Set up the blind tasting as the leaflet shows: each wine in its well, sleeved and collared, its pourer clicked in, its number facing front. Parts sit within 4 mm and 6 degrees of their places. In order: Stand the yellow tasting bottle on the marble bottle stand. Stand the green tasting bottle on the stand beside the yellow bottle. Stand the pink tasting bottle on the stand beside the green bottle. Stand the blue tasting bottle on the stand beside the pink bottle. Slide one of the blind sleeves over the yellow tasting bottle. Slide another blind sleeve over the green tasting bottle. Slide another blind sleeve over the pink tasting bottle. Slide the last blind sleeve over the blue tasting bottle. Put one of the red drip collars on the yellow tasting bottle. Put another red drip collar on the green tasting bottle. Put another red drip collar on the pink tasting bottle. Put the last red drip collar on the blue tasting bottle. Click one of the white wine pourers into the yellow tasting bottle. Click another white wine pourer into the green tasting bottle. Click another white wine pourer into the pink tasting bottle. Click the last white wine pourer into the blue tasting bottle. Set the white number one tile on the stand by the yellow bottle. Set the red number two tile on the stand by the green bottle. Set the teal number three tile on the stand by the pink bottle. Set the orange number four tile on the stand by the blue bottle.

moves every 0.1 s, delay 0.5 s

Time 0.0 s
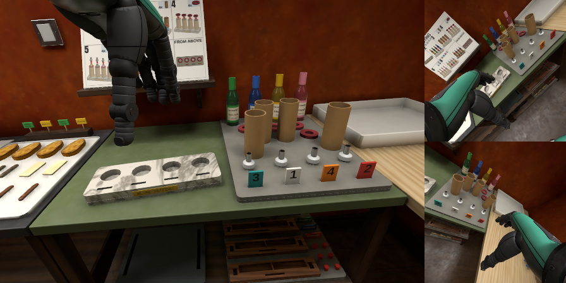C529 R582511309501600499518501598096t515488623i521606624m504606625r487607622l472604602e609492212 L484518308500600500482500402096t515512623i521394624m504394625r487393622l472396602e408518287 E511509

hold
R500497499 L500497499
R500491498e498490496 L500491498e500492497
R499483497501500500500e496480493 L500484497501500500500e500486495
R499477497e495472492 L499478496e500481494
R499475497e495471494 L499475497e502480495
R500472499e494470495 L500472499e504479495
R500476500e495472496 L500477501500500500500e503481495
R500480501e496474496 L500480501e501483495
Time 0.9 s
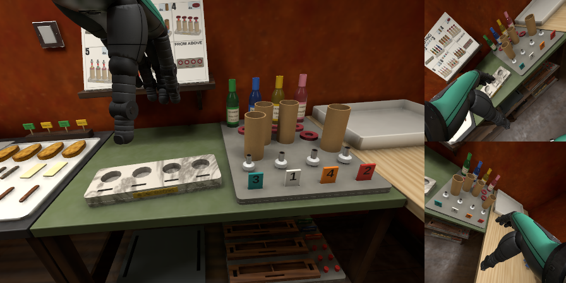C528 R583511309500600499518501598096t515488623i521606624m504606625r487607622l472604602e609493212 L484518308500600500482500402096t515512623i521394624m504394625r487393622l472396602e409519288 E511509

R500480500e497475496 L500480500e501482495
R500479500501500500500e496474496 L500479500e502482495
R500480500e497475496 L500480500e501482495
R500481500e497475497 L500481500e501483495
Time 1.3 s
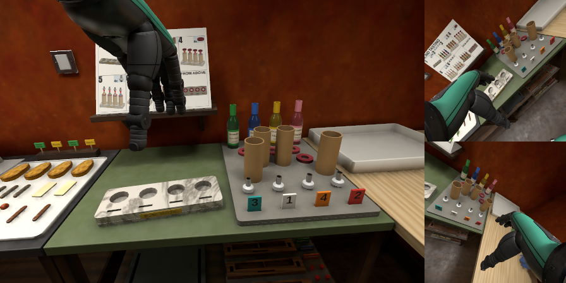C525 R584512315501600500518500598096t515488623i521606624m504606625r487607622l472604602e607493216 L485519314501600501482501402096t515512623i521394624m504394625r487393622l472396602e411523293 E511509

R500479501e496475498 L500479500e502482495
R500481501e496476498 L500481501e501483495
R500483500e497477499 L500482501e501484495
R500481501e497477499 L500481501e502483496
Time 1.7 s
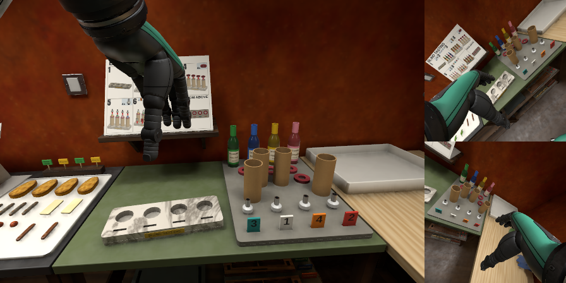C522 R585515321500600500518500598096t515488623i521606624m504606625r487607622l472604602e606494220 L487522320500600501481501402096t515512623i521394624m504394625r487393622l472396602e413527296 E511509

R500481501500500500500e497477500 L500480500e502483496
R500481501e497477500 L500481501e502483496
R500483501e498478500 L500483501e501483496
R500488501499500500500e499479500 L500488501499500500500e499485495
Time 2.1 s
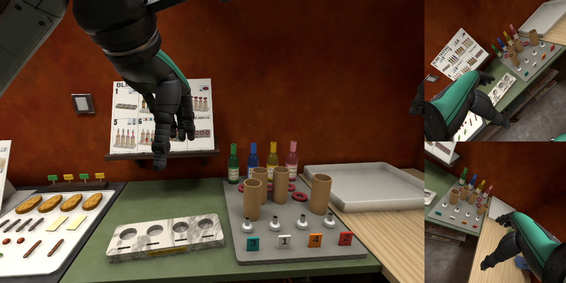C519 R586518326500600500518500598096t515488623i521606624m504606625r487607622l472604602e606494224 L488525326500600501481501402096t515512623i521394624m504394625r487393622l472396602e415530300 E511509

R501495501e500487501 L500494501
Re500496501 L500499501
R500501501
L500499501
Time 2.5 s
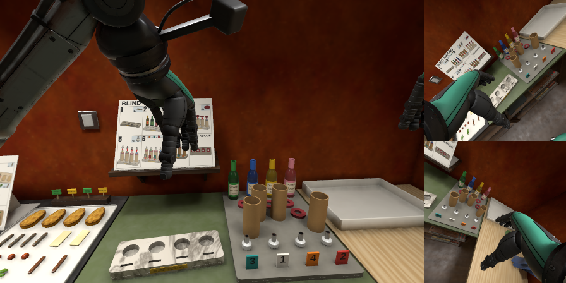C517 R587520331500600500518500598096t515488623i521606624m504606625r487607622l472604602e605495228 L489527331500600501481501402096t515512623i521394624m504394625r487393622l472396602e417533303 E511509

hold
hold
hold
Ri501500500r500492501l500499501
